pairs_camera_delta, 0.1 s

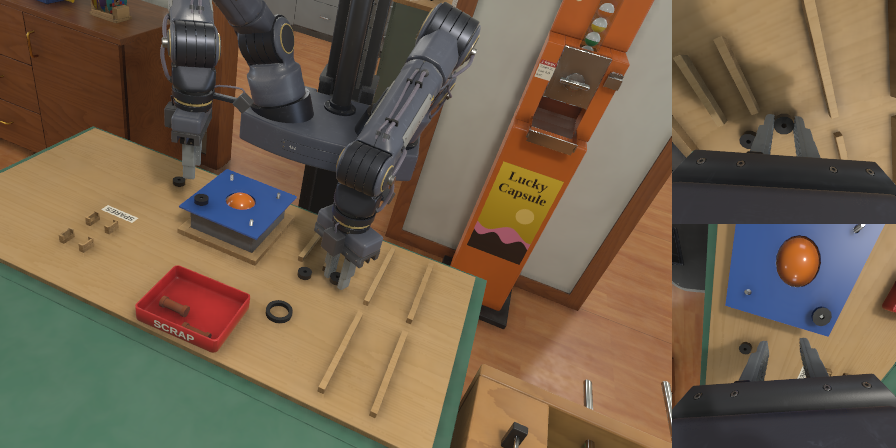R -266 -109 936, -18 79 59, 1 60 -80, 40. L 2 92 894, -18 78 59, 67 54 -51, 25. Base. Camera 634, 18 -79 -59

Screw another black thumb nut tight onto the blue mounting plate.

R: position x=-11 y=-14 z=+16 rotation rx=+4.4 ry=-18.9 rz=-14.2 | L: position x=+2 y=-28 z=-15 rotation rx=+0.7 ry=-4.8 rz=-3.6 grip=-23
